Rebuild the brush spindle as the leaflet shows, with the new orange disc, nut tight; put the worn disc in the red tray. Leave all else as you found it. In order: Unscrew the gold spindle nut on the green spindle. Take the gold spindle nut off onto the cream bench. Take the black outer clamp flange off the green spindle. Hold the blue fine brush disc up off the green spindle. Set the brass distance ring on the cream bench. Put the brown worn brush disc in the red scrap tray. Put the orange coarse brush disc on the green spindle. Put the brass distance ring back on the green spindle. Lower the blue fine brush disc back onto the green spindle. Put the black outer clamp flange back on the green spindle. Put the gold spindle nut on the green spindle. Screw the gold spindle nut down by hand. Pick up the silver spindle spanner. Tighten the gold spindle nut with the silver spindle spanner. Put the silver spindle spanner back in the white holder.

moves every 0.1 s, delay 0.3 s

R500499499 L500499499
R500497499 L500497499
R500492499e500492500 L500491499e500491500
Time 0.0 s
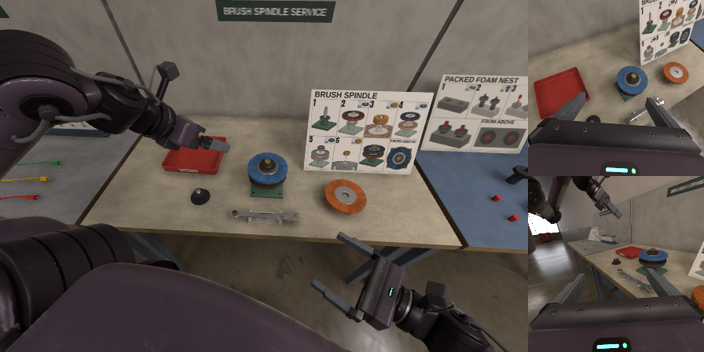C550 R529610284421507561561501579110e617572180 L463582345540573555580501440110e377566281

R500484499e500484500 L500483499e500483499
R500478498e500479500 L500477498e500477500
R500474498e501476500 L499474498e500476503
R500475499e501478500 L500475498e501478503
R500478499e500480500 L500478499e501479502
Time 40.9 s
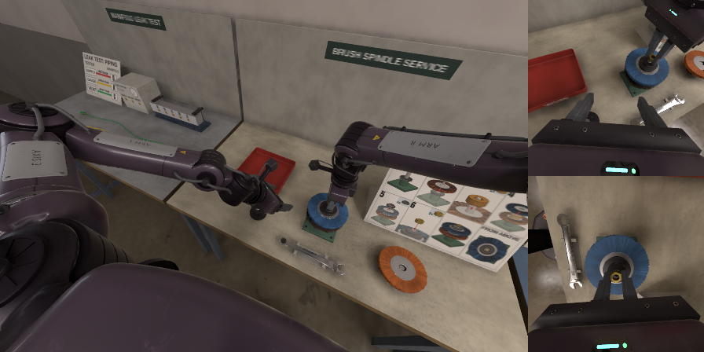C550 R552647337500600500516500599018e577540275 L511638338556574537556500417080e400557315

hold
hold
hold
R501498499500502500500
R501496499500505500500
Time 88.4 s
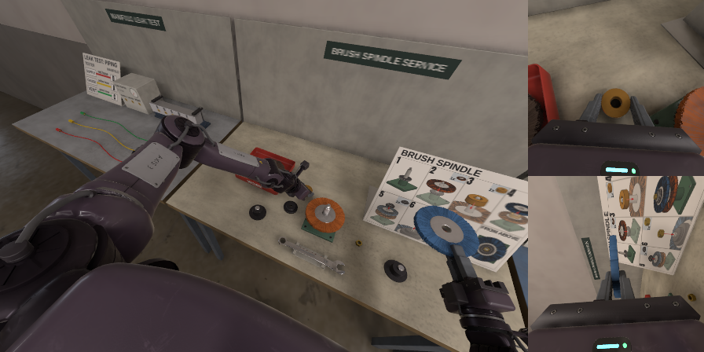C550 R610624293520500598500600500012e618567183 L542671374556574537555500417051e446570331

Re501501503 L501451493e491473502
L503458488500501500500
L506470478500501500500
L508483466500502500500
L510492457
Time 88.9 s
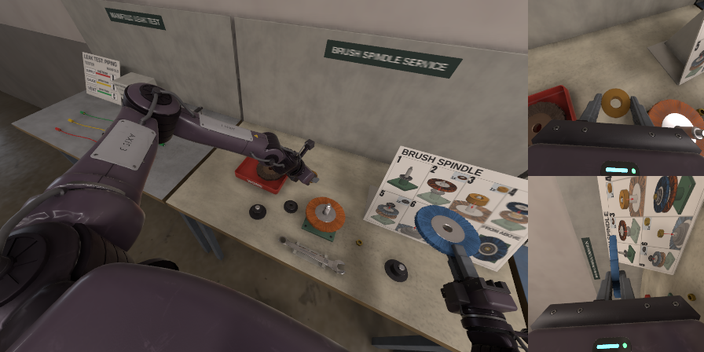C550 R611623293520500598500600500012e619566184 L543645371557574536554500416051e439555332

L512498452
L513502451500501500500
L512503455
L508502467500501499500e514502501
L504500479500501499500
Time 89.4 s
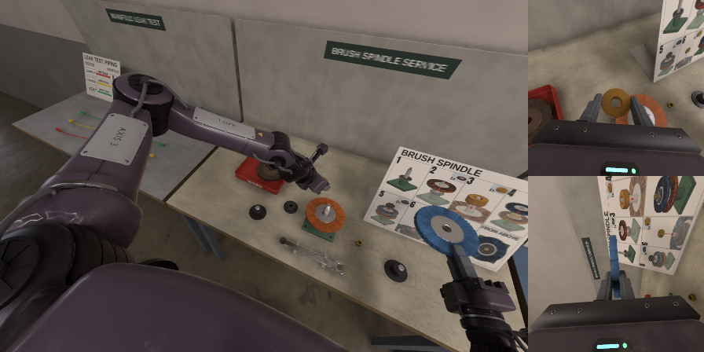C550 R611623293520500598500600500012e619566184 L549642349558574535552500414051e442554333

L500499490
hold
hold
hold
L499499499
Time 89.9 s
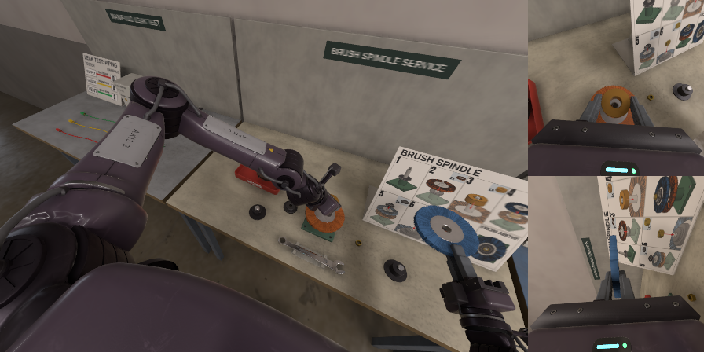C550 R610624294520500598500600500012e619566184 L552643339558574534551500414051e445555333

L499501499
L499503499
L498505499
L498507499
L498509500
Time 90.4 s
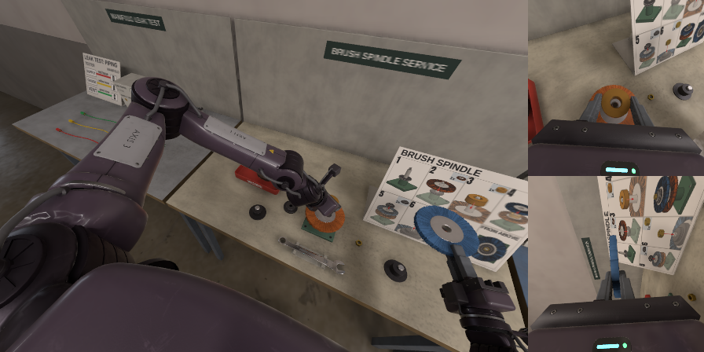C550 R610624294520500598500600500012e619566184 L552644339558574534551500414051e446555333

L499509500
L498511499
L498513499
L499518500
L499517499
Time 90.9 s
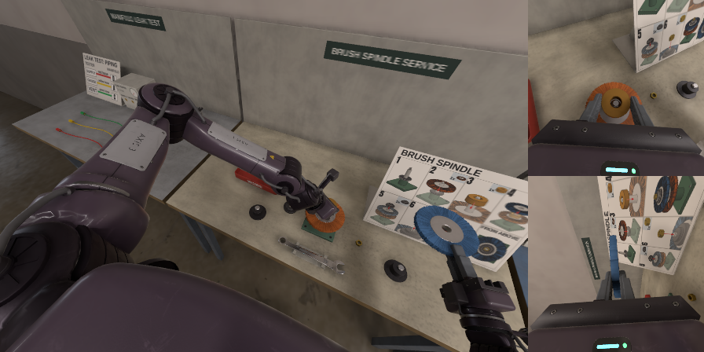C550 R611623294520500598500600500012e619566184 L552650339558574534551500414051e447558333

L499514499
L499510499
L499505499
L499501500
L499500500
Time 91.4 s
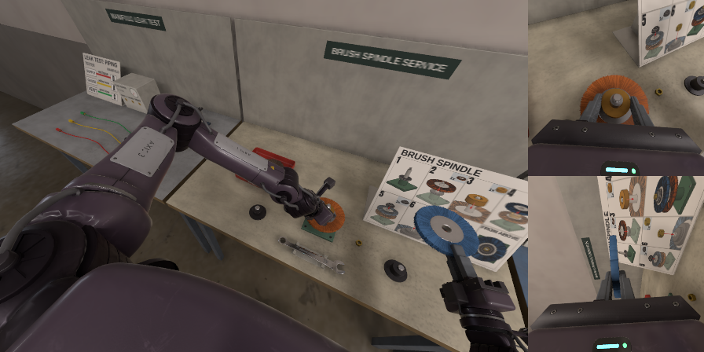C550 R611624294520500598500600500012e619566184 L552658339558574534551500414051e449563332

hold
hold
L499499500
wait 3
L499499499500500500525
L499500499
hold
R498499500
R493500502
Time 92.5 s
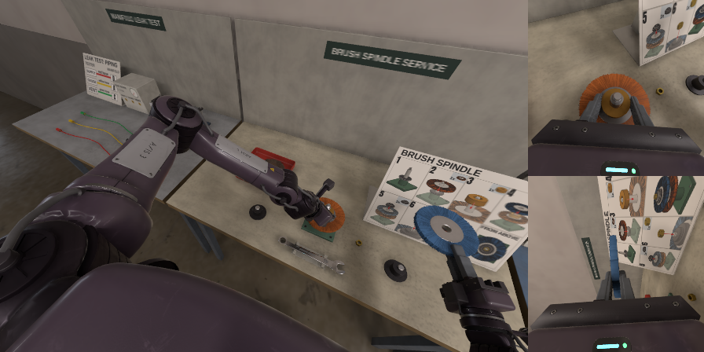C550 R611624294520500598500600500012e619566184 L552659339558574534551500414051e449564332

R486502506501498500500
R475506513501497500500 L496495498
R466509519501496500500 L493489497
R460511522501495500500 L489479495
R458512522500494499500 L485472493500500500504
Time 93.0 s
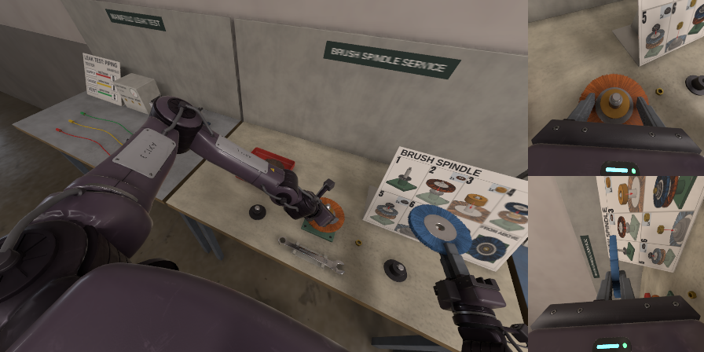C550 R603626298517500599500600500012e619570188 L552658339558574534551500414076e449564333

R457512522501494499500e497524532 L481471496
R457513522501495500500e494526534 L477474500500499500500
R458513523501495500500e492525532 L472483507
R458513523500495500500e490523530 L467493514500499501500
R458512523500495500500e488522529 L462501520499498502500
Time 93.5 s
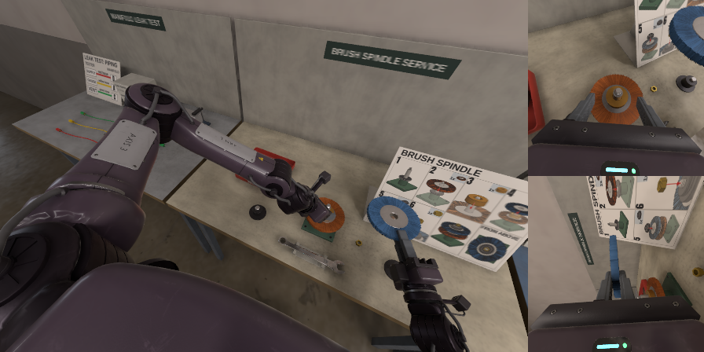C550 R583633309508500600500600500012e618584204 L544645337558574534551500414080e438556332

R460511522501495500500e486521527 L460506523499497501500
R464510519501495500500e486518524 L464513522499498501500e469509490
R469509515501496500500e487515521 L471518520500499501500e477514491
R475507512501497500500 L481527515500499501500
R480505509501497500500 L491534510
